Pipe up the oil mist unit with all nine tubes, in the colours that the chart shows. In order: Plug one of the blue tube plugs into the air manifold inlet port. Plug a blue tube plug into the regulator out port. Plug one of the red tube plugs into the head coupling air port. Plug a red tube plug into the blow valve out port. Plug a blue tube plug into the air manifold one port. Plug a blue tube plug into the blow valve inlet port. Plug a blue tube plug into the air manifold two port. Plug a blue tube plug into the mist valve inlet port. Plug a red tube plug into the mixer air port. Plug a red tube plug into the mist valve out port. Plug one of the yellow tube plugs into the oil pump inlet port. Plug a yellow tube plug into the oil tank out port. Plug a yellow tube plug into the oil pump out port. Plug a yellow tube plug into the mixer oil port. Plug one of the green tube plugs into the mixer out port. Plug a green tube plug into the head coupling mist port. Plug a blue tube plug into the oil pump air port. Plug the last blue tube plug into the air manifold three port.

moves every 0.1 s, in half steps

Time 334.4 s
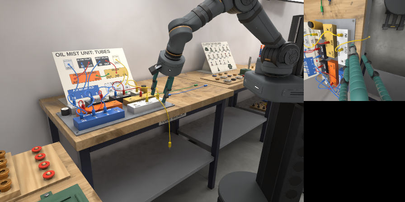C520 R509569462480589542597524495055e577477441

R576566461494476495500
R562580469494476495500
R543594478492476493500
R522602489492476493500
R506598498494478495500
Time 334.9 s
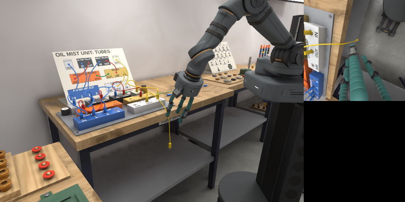C520 R526593453476592531596519518055e582481438

R500580500493484498500
R500558500494488499500
R500530500
hold
hold
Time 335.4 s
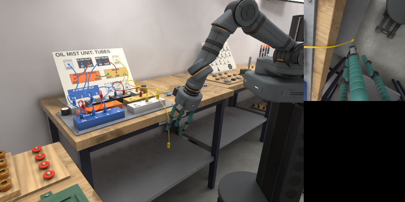C520 R526607453474593526595519527055e578489439

hold
hold
hold
hold
hold
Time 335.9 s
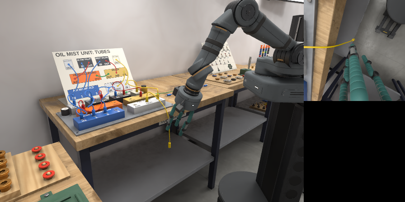C520 R526606453474593526595519527055e578489439

R502526509
R504556519
R506580525500500503500
R507588530
R498584534501498504500
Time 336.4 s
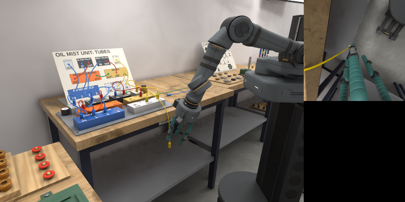C520 R527624459474593526595519526055e576502442

R486572535500498503490
R478552531500500503500
R478534527
R487514512
hold
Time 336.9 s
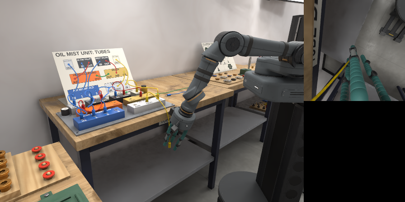C520 R522634466473593526594521527045e573515447

hold
R500500500500500500487
hold
hold
hold
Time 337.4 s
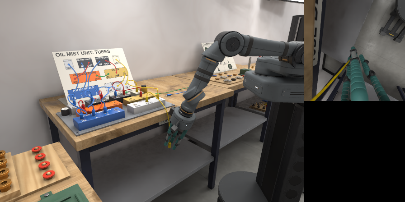C520 R522634466472593525594521527032e573515447

hold
hold
R500500500500500500488
hold
hold
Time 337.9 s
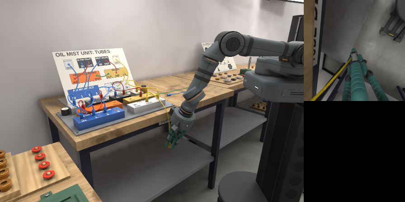C520 R522634466472593525594521527020e573515447

hold
hold
hold
hold
R503500498
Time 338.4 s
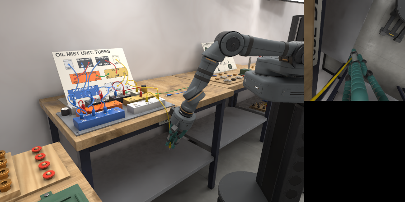C520 R522634466472593525594521527020e573515447

R505498496
R505498496
hold
R500500500
R500500500500500500480
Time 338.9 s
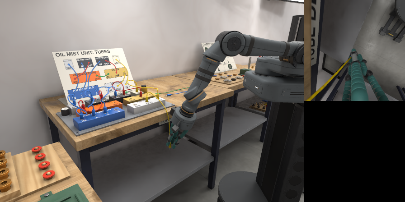C520 R523634465472593525594521527020e574515447

R500500500
hold
hold
hold
hold
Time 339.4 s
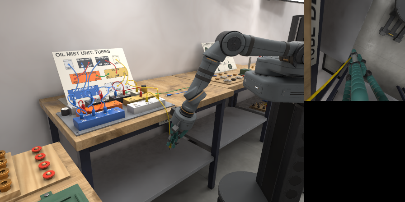C520 R523634465472593525594521527016e574515447

hold
hold
hold
hold
R506468498505500496500
R510436497510500490500
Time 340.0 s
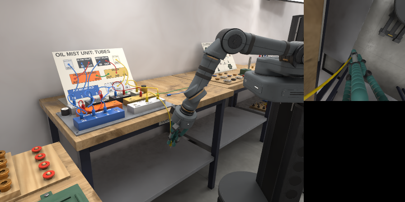C520 R524629465473592527594519527015e574513446

R515410494515500486500
R516400495517500482500
R516392495517498482500
R513390498514498485500
R507388500510496487500
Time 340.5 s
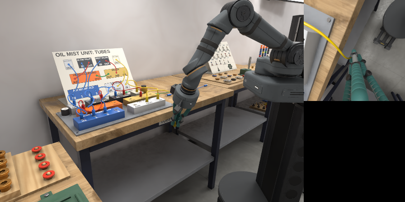C520 R528602463484591539595504531015e574490440

R501388502507494492500
R496390505502490496500
R493390508499488498500
R486390508494486502500
R482392509492484503500
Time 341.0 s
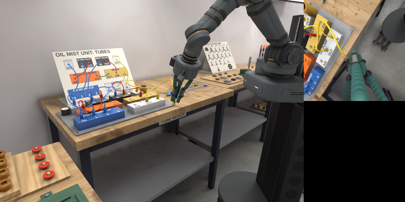C520 R526572465480591536591504541015e585470444

R480392513491482504500
R478390511489482506500
R478390511489482506500
R478392511489482506500
R475392516489482506500
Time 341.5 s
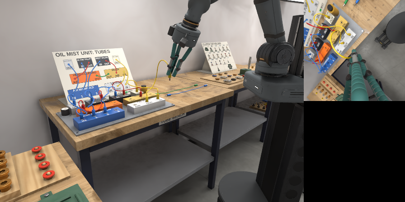C520 R521546467471592525583512554015e598459453

R468396524489480506500
R455414543491478504500
R444436562492478503500
R436466578494478502500
R435494586498478501500
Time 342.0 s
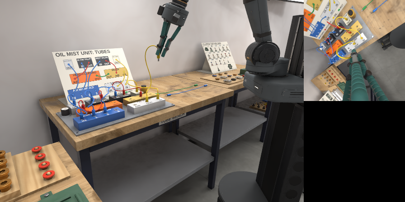C520 R508526483465593511570518569015e594457464

R443522590500480503500
R455544586500480503500
R474566579501480502500
R493584568501480502500
R506594555501482502500
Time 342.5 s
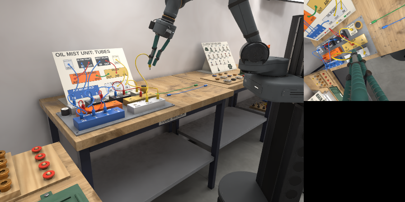C520 R500540501464593505557518580015e581461478

R513598545501484502500
R508600534501488502500
R501598524502492499500
R495584514502496499500
R494564505
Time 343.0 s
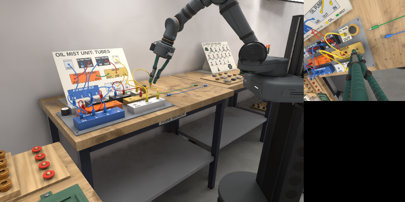C520 R500565510464593501548517586015e573466486

R497534500
R500510500
hold
hold
hold
R502514496
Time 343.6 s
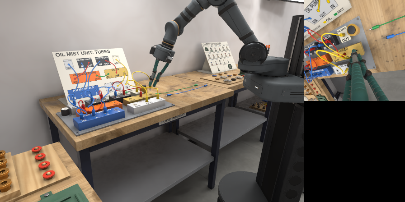C520 R500569510463593502548517586015e571468487

R505526494
R503524498e495514496
R500516500
R498512501
R500512503
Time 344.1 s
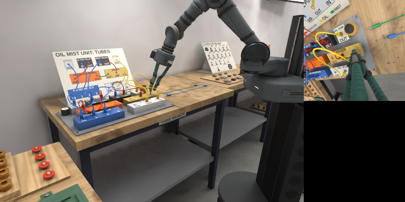C520 R500574509463593502548517586015e569470487

R498510501
R500510500
hold
hold
hold
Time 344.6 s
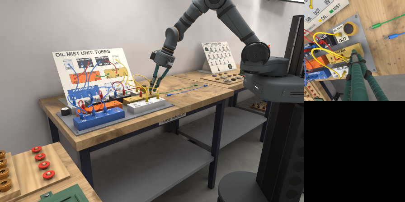C520 R500576509463593502548518586015e569471487

hold
R501508502500496500500
R501512502500492500500
R501516502500488500500
R501520502500484497500
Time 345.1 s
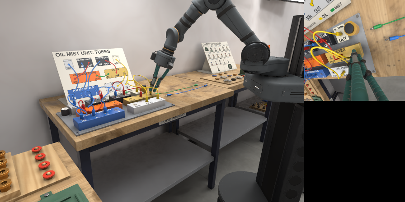C520 R500576509462593500545518588015e569471488

R501522502500480497500
R501524502500478497500
R501522502500476497500
R501522502500476497500
R501522502499480496500
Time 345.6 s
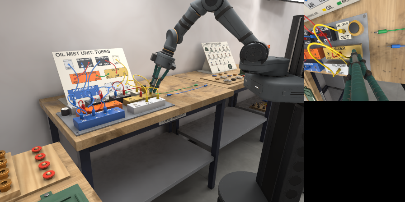C520 R500578510462592492524518595015e567473493

R501522502501486494500
hold
hold
R502508499
R500498500
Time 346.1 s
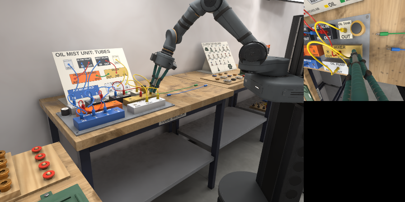C520 R500578510463592490519518597015e567473494

R500496500
hold
hold
R501496502500500500510
R501496502500498500508
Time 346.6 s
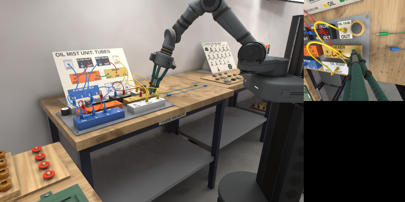C520 R500578510465593490519517597015e567473494

hold
R500500500500500500500
R506486501500502500505
R517458502500500500500
R526432508496504498500
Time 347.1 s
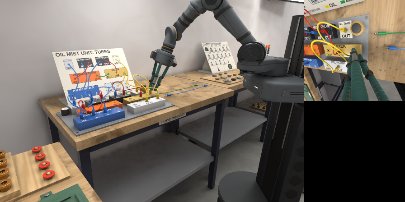C520 R502573510464593490519517597027e569470493

R528420511489512496500
R522428513484520492500
R514446512479524488500
R508462511476526488500
R504470512476528488500
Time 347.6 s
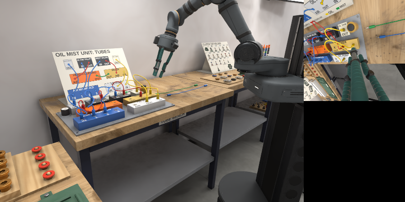C520 R507556514468593483537529588028e575465495

R504472512476530488500
R505476514476528488500
R508482517476528488500
R509488518476528488500
R508492521477528490500
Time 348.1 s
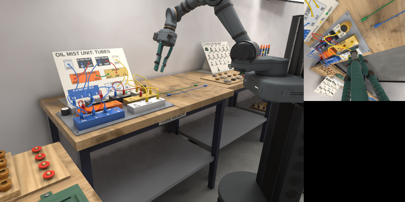C520 R509550518473592471563540567028e573466504

R508496521477528490500
R510498523479528488500
R509502526479528488500
R510506527477528490500
R512508529477528490500
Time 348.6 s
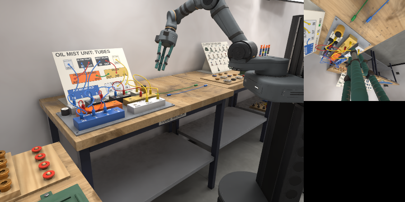C520 R512550524473587460581543539028e572469515

R512508529476530488500
R510508527476528488500
R512508529477528490500
R512510529479528488500
R510512527479528488500
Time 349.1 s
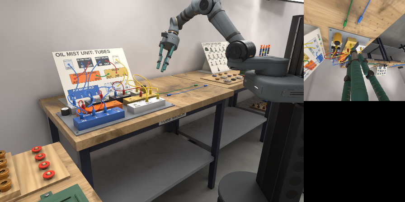C520 R515553532470581449592538506028e572474527

R508512524479528488500
R508516524477530490500
R508516521477528490500
R507518520479528488500
R506522518479528488500
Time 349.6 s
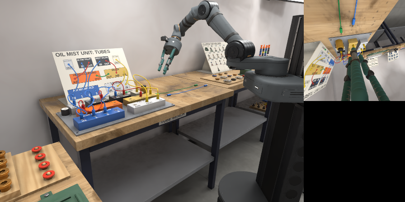C520 R517557538464573442593526474028e573479536

R505524514479528488500
R505526514479530488500
R504528512479530488500
R503530510477528490500
R502530509479528488500
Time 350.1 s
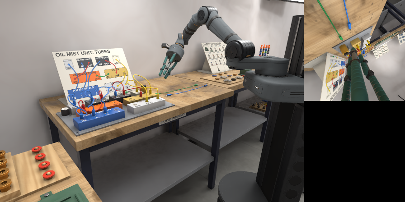C520 R518563541456565439585510449028e575484544

R503532510479528488500
R502530509479528488500
R503530510479530488500
R502532509479530488500
R503532508479528488500
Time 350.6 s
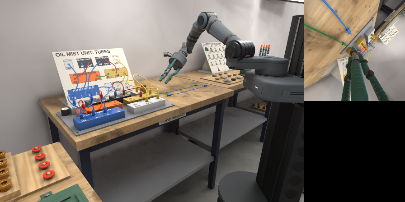C520 R518572544446558439569488428028e577491549

R503532508479528488500
R503530510479530488500e513524508
R503530510479528488500
R502530509480526490500
R502526509483524490500
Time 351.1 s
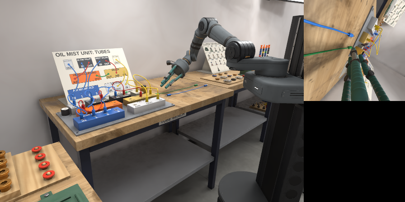C520 R519581546435551444543464417028e580498553

R502522506486520491500
R501514504491512494500
hold
R500500503500502500500
R500498500
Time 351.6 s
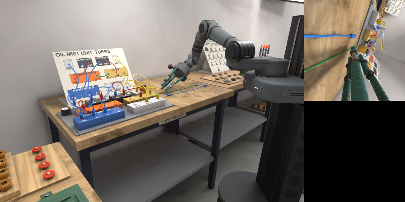C520 R519584548431550447533456416028e581500554

hold
R490504490
R473512478
R463516467502498499500
R462516466
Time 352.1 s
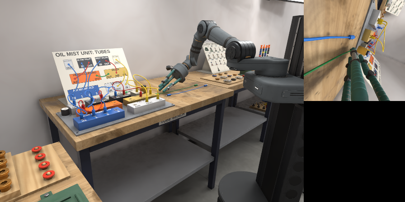C520 R515586543432550447534457416028e578501552

R471514474500500500500
R484514485
R494512495
R499508498
R500506500
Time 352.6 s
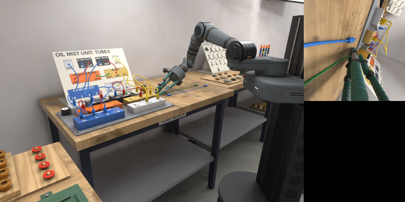C520 R510589540432550447534457416028e574503550

hold
hold
R502502499
R502500499502502499494
R503502500
R503506500499500498492
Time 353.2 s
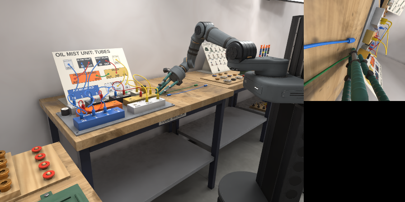C520 R510589539431550447533457416023e575503549

R501508502
R501506502500500500500
hold
hold
hold
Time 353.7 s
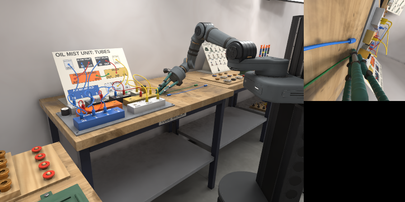C520 R511589540431549447533457416019e575503550

R500506500502500499490
R500506500502500499490
R500506500502500499490
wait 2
R502506499499500498491
R502506499499500498492
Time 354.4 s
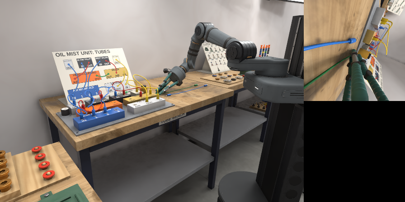C520 R510590540431549447533457416016e575504550

R502506499502500499492
R502506499502500499492
hold
R502504499
hold
hold
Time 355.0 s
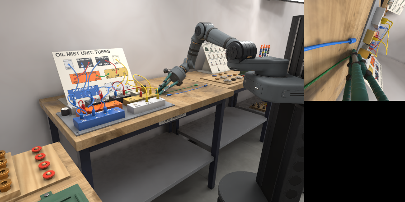C520 R510590540431549448533457416015e575503550

hold
R502490499
R500472497
R496444495
R494432495
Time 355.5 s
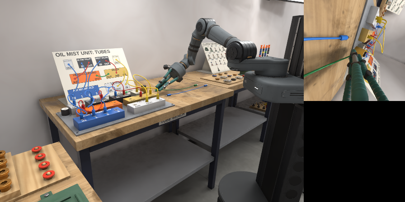C520 R510581539431550448532457416015e575498547

R495454496
R499484498
hold
hold
hold
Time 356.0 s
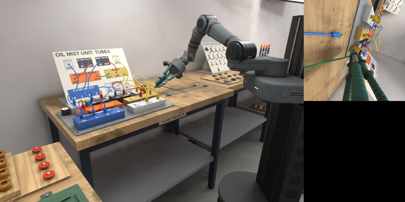C520 R510578539431550447533457416015e576494545

hold
R498460501511500494500
R500420503520500490500
R502398499526498485500
R502394499526498488500
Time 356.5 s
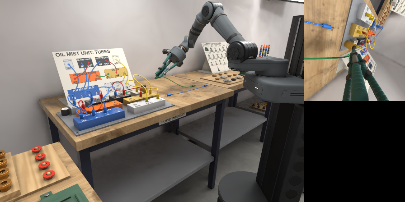C520 R510561539435563456530468410015e578479534

R500394503526500488500
R500392503525500486500
R498392501525498486500
R500394503528498487500
R500394503528498487500
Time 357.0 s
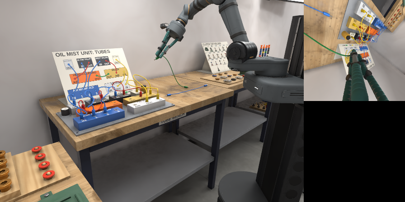C520 R510535540443578473527486405015e585463513

R502394499526498488500
R508398484528498487500
R516406468531496484500
R527426442531492484500e516482428
R536450421529490486500
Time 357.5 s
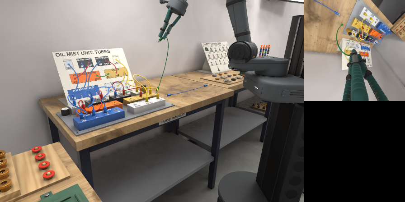C520 R515507531455589497530512405015e589457498

R541476407526488485500
R546496401522486486500
R546506401520486487500
R549510401519488488500
R547508400518488487500
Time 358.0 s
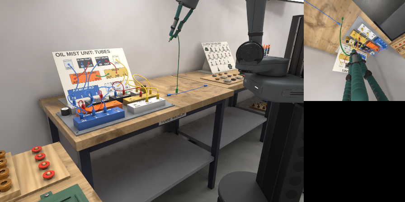C520 R527507505463592512541527413015e604454474

R547508400518488487500
R546508401519486488500
R545510399519486488500
R539514399520488487500
R530522400520486487500
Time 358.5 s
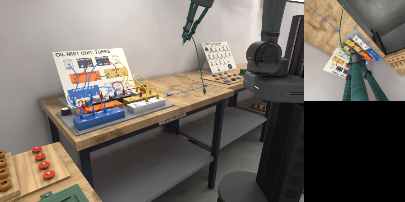C520 R539509479470592525554538425015e617454461

R513536403518484487500
R493548408516484488500
R469562421514484489500
R451570434511484492500
R442574446508486491500
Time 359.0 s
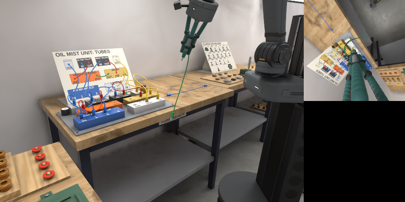C520 R534522459475591535567542438015e608456451

R437574455507486492500
R433576457506486495500
R432576459506486495500
R430574460506484495500
R430574463506484495500
